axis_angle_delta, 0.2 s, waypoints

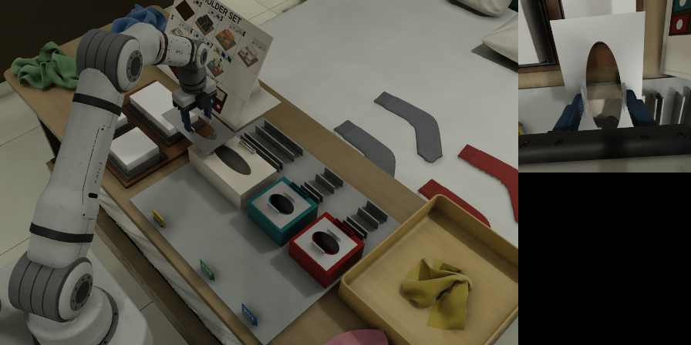R 596 322 121, 0 -1 -100, 100 2 0, 57. Camera 32 -579 1145, 43 49 -76, 76 -66 0

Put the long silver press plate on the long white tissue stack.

position: -0.1 5.6 0.0; rotation: 0.92 -0.40 0.03 0.3; gripper: 4.4
